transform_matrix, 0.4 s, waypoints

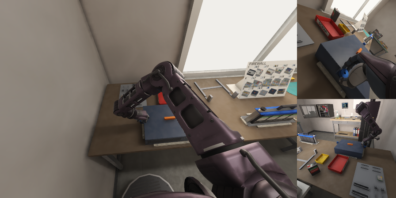R 459 -46 102, 0 0 -100, 9 -100 0, 22, tips 12 22 104, 20 55 105, 5 56 105, -8 34 55, -18 33 50. Base. Head -12 48. Camera 129 -17 662, 65 -14 -74, -21 -98 0
matrix: 0.996 0.089 -0.003 0.459 0.089 -0.996 0.000 -0.046 -0.003 -0.001 -1.000 0.102; gripper: 0.022; thumb: 0.012 0.022 0.104; index: 0.020 0.055 0.105; middle: 0.005 0.056 0.105; ring: -0.008 0.034 0.055; little: -0.018 0.033 0.050
base: 0.000 0.000 0.000
head: -0.211 0.837

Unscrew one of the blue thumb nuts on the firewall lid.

matrix: 0.956 0.294 0.003 0.459 0.294 -0.956 0.000 -0.046 0.003 0.001 -1.000 0.102; gripper: 0.006; thumb: 0.013 0.024 0.103; index: 0.020 0.051 0.105; middle: 0.006 0.053 0.104; little: -0.017 0.033 0.050
